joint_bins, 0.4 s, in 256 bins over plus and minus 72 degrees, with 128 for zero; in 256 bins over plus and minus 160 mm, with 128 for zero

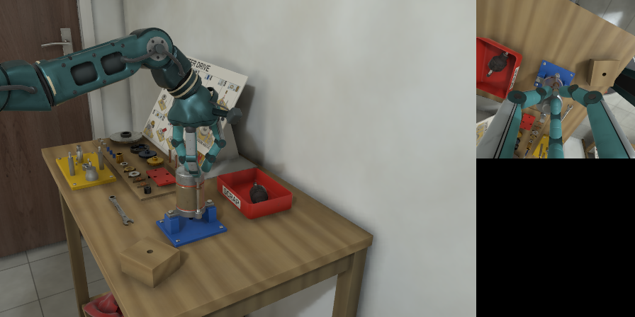R joints -1 18 85 -8 -61 -167, 564 -7 159, 5 0 -100, -98 18 -5, 15, tips 0 -16 153, 13 8 152, -14 8 153. Torso joints 839. Base. Camera 187 -659 494, 54 75 -39, 81 -58 2

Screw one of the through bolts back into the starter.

124 130 122 106 124 165 0 128 134 126 120 124 125 135 124 125 128 128 128 128
